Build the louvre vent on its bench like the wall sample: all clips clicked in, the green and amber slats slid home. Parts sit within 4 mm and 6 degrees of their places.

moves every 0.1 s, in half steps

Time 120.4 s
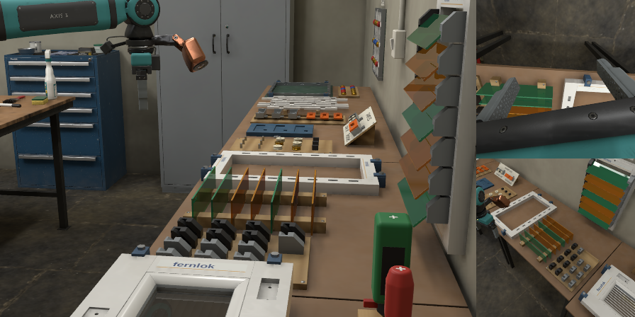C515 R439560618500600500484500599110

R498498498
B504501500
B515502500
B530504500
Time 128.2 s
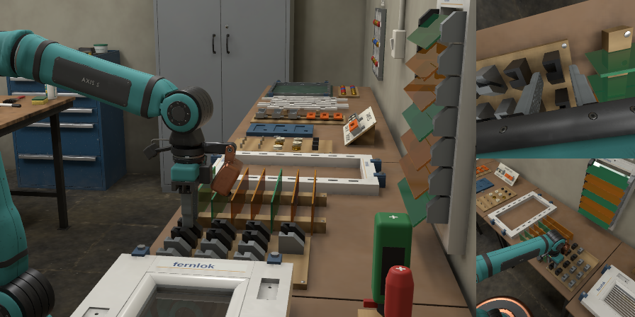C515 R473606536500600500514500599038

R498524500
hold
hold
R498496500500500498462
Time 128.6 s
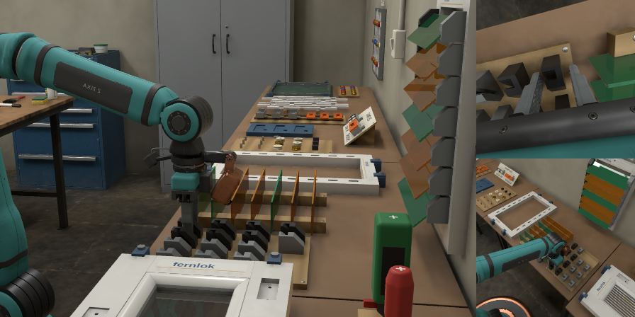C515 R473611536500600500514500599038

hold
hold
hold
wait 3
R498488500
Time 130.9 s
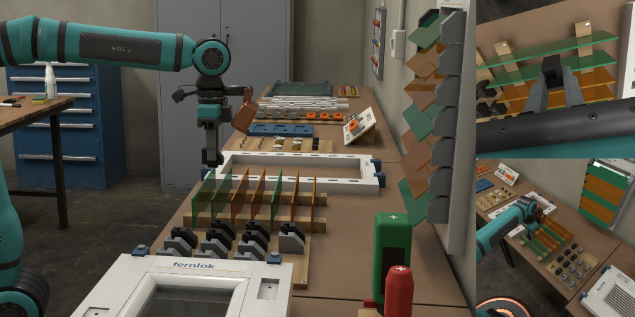C515 R483585588501600499514501599021

R523502632
R525500632
R525500632
R525500632
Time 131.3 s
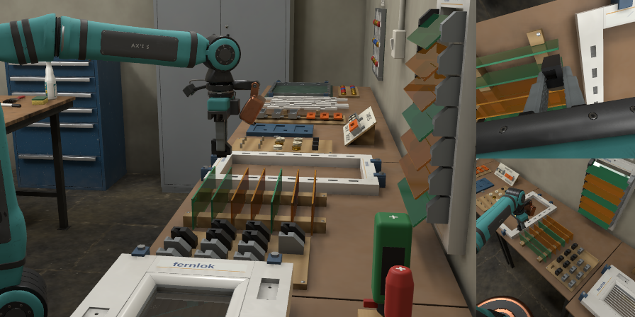C515 R488586612501600499514501599021

R523500632
R523500632
R523500632
R525500632
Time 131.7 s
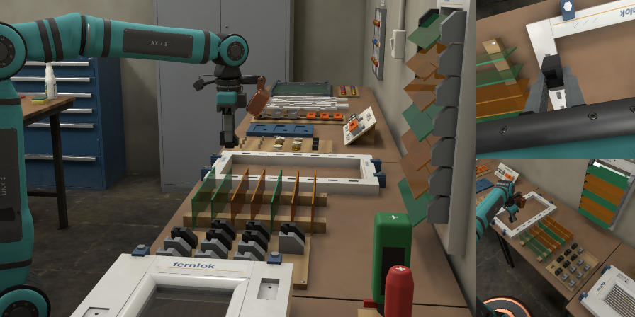C515 R492586632501600499514500599021

R525500632
R525500632
R524500630
R524498630
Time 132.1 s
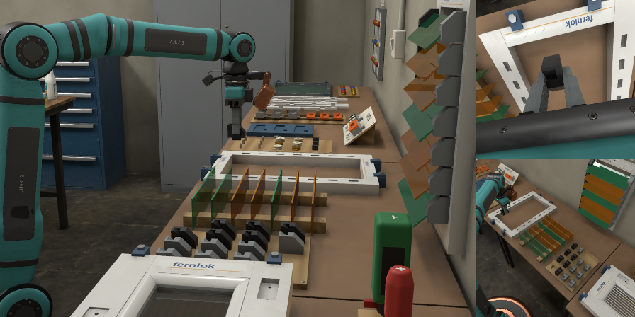C515 R496586655500600499514500599021

R524500628
R522508626
R521522616
R517544591
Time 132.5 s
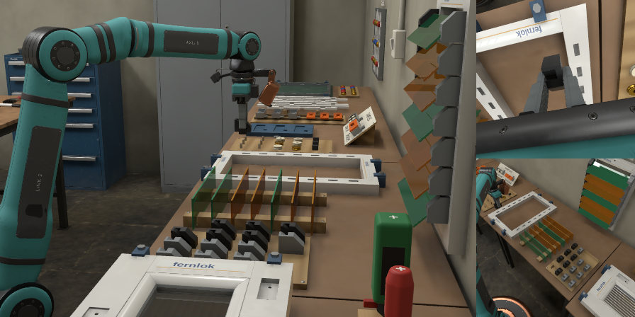C515 R501587681500600499514500599021

R511562561
R506564529
R499550510
R498528500
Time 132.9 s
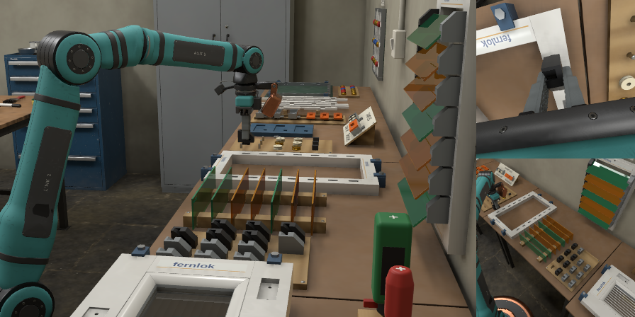C515 R503597689500600500514500599021

hold
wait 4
R499496496
hold
hold
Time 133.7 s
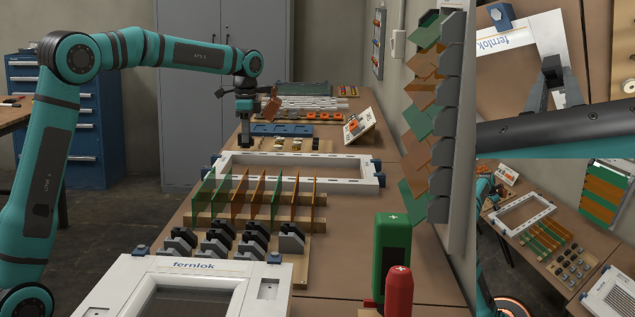C515 R503600689500600500514500599021

hold
R497506496
R497514494
R497522494
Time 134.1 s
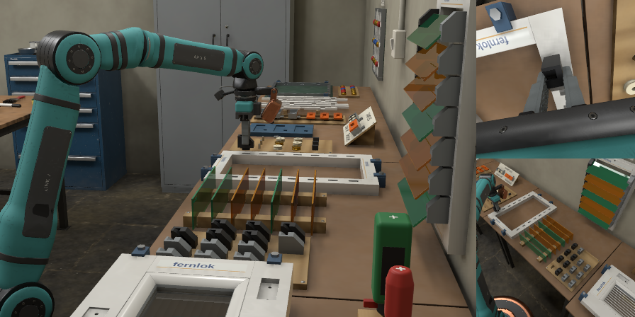C515 R503602689500600500514500599021

R499520496
R500522498
R500522498
R497524496
